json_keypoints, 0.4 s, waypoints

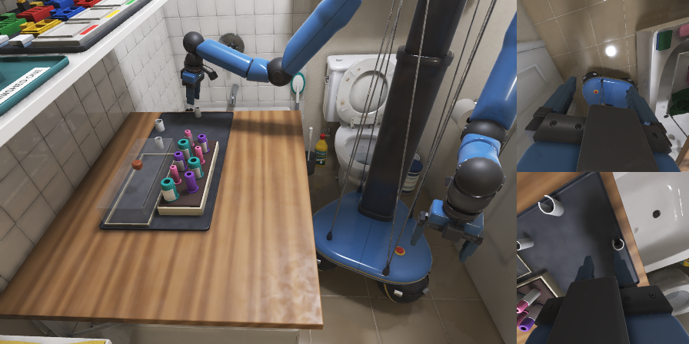R 210 -775 108, 4 -20 -98, -98 -18 -1, 38. L 510 150 55, 0 0 -100, 0 -100 0, 94. Camera 1078 -10 683, -66 -37 -66, -46 89 -4
{"right": {"points": [205.0, -751.1, 225.4, 238.3, -770.1, 108.1, 181.6, -780.2, 107.8]}, "left": {"points": [510.5, 149.8, 174.6, 510.4, 92.8, 54.6, 510.4, 206.8, 54.6]}}

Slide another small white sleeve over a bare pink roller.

{"right": {"points": [179.6, -775.6, 205.9, 207.8, -798.0, 87.8, 150.2, -796.0, 87.8]}, "left": {"points": [510.5, 149.8, 174.6, 510.5, 92.8, 54.6, 510.3, 206.8, 54.6]}}
